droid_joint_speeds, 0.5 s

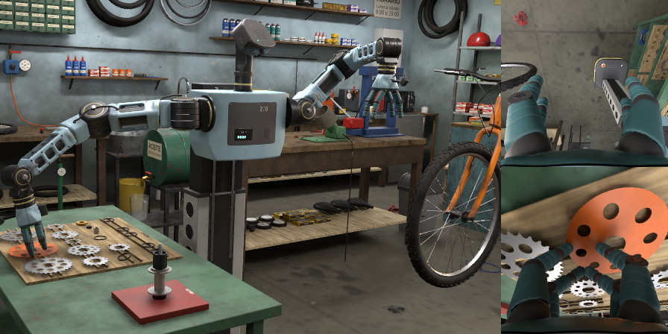R joints 94 123 -129 58 -63 70 -58, 20 -684 36, 6 23 -97, -97 26 0, 30, tips 19 -23 131, 19 23 132, -19 6 126, -19 -6 126. L joints 11 128 10 107 133 -98 109, 352 368 444, 0 0 -100, 0 -100 0, 112, tips 19 66 131, 19 -66 131, -19 -66 131, -19 66 131. Torso joints 719. Base. Camera 1720 -1132 595, -81 57 -17, 57 82 4

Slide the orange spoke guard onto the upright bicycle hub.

[-0.14, 0.04, 0.16, 0.09, 0.00, 0.05, 0.04, 0.86, 0.000, -0.016, 0.005, 0.000, 0.024, 0.010, 0.000, 0.022, 0.009, 0.000, -0.022, 0.009, 0.00, 0.00, 0.00, 0.00, 0.00, 0.00, 0.00, 0.00, 0.000, 0.000, 0.000, 0.000, 0.000, 0.000, 0.000, 0.000, 0.000, 0.000, 0.000, 0.000, 0.000, 0.000, 0.000, 0.000]
